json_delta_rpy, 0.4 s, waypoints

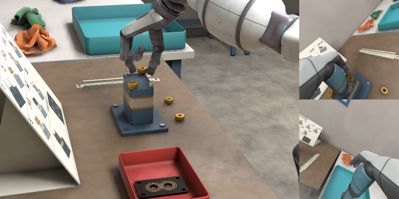R 545 -429 445, 0 0 -100, 100 0 0, 119, tips 21 -14 152, 30 130 154, 6 130 155. L 693 119 134, -1 0 -100, -91 42 1, 15, tips 22 -33 153, 23 -83 155, 8 -54 93. Camera 837 1342 585, -12 -91 -40, -99 13 1

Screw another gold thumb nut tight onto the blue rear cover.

{"right": {"position": {"x": 0.0, "y": -0.1, "z": -0.2}}, "left": {"position": {"x": -2.0, "y": 1.4, "z": 0.7}, "rotation": {"roll": 0.3, "pitch": -0.3, "yaw": 33.8}, "thumb": {"thumb_x": 0.2, "thumb_y": 0.7, "thumb_z": 0.0}, "index": {"index_x": -0.9, "index_y": 0.2, "index_z": -0.1}, "middle": {"middle_x": 0.0, "middle_y": -0.2, "middle_z": 0.1}}}
